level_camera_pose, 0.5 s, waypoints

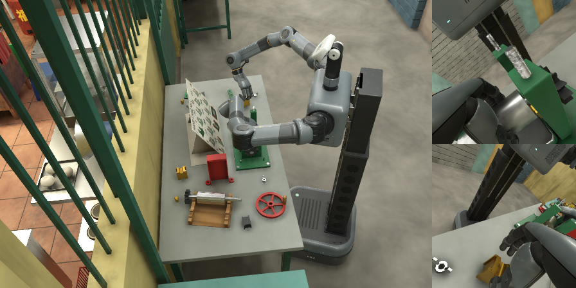R 47 1465 1763, 0 100 0, 45 0 -89, 49, tips 17 15 124, 27 80 125, 6 80 125, -16 80 121. L 47 1460 1402, 0 100 -2, -100 0 -4, 47, tips 17 -13 123, 26 -76 125, 6 -76 125, -15 -77 122. Base. Camera 1547, -7 73 68, 100 9 0
R512866691500600500545500411049t500500500i500500500m500500500r500500500 L512865601500600498400500496047t500500500i500500500m500500500r500500500 B500500500

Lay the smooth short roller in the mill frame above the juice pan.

R512867690499600500544501410050t500499500 L512864600499600498400499496031t503460488i498524494m500513496r500507499
